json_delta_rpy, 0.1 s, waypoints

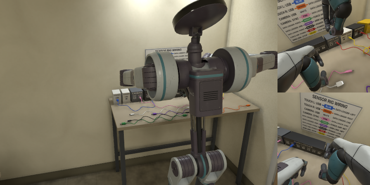R 725 -329 216, 2 27 -96, 100 -8 0, 11, tips 24 36 133, 26 80 135, 9 54 92. L 672 -248 102, 0 -25 -97, -100 1 0, 8, tips 24 -38 133, 26 -78 135, 9 -54 93. Base. Camera -950 515 817, 91 -21 -36, -23 -97 -2

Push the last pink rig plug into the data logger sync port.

{"right": {"position": {"x": 0.6, "y": 0.1, "z": 0.7}, "thumb": {"thumb_x": -0.1, "thumb_y": -0.8, "thumb_z": 0.0}, "index": {"index_x": 0.0, "index_y": 0.5, "index_z": -0.4}, "middle": {"middle_x": 0.0, "middle_y": -0.2, "middle_z": -0.6}}, "left": {"position": {"x": -6.9, "y": -58.2, "z": -49.9}, "rotation": {"roll": -0.6, "pitch": 0.1, "yaw": -6.7}, "grip": 0.06, "thumb": {"thumb_x": 0.0, "thumb_y": -0.6, "thumb_z": 0.1}, "index": {"index_x": -0.1, "index_y": -0.1, "index_z": 0.0}, "middle": {"middle_x": 0.0, "middle_y": 0.0, "middle_z": 0.1}}, "base": {"forward": 0.0, "left": -0.4, "turn_left": 0.0}}
